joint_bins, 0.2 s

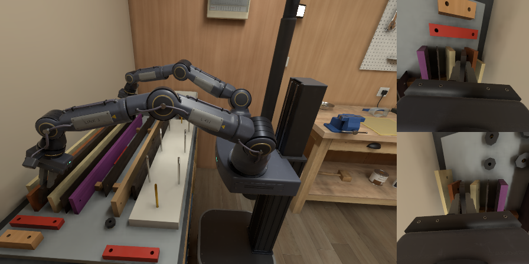R joints 0 66 -30 35 7 56 78, 748 -343 131, 36 -9 -93, -93 1 -36, 12. L joints -1 68 -33 31 10 59 77, 757 324 130, 35 8 -93, 94 -1 35, 12. Torso joints 587. Base. Camera 264 777 590, 1 -88 -47, -100 -3 4

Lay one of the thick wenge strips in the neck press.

119 110 126 148 126 127 128 17 121 111 127 146 126 128 125 18 128 128 128 128
